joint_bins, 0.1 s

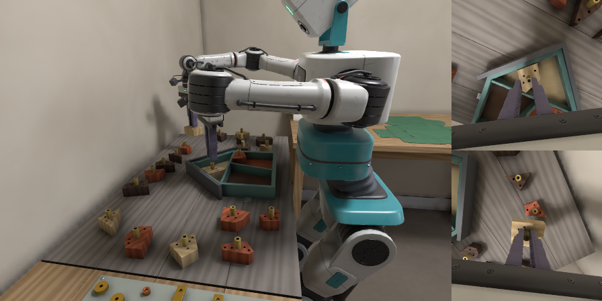R joints 103 35 -102 69 -79 90 -17, 572 -255 134, 1 0 -100, 76 -64 1, 13. L joints 97 17 -93 96 96 -88 -70, 428 19 102, 0 -1 -100, 52 -86 1, 23. Torso joints 330. Base. Camera 235 804 452, 17 -91 -38, -99 -16 -4

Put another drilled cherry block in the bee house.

129 123 127 135 130 128 169 0 129 136 129 138 128 125 127 125 128 128 128 128
